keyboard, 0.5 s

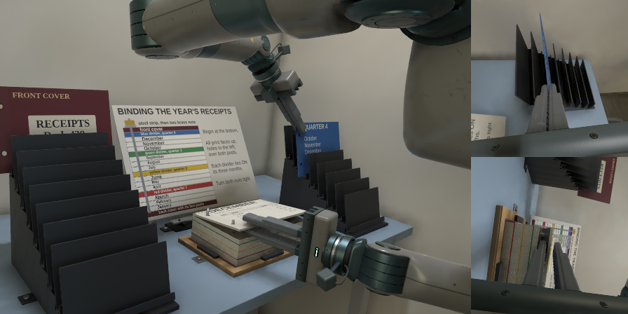R 57 296 750, -83 1 56, 0 -100 0, 14. L 190 139 1094, 59 75 30, 66 -24 -71, 1. Base. Camera 383, 2 21 98, 100 -10 0

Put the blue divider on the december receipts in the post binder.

R> d27 s9 x1 L> a17 r66 w10 x1
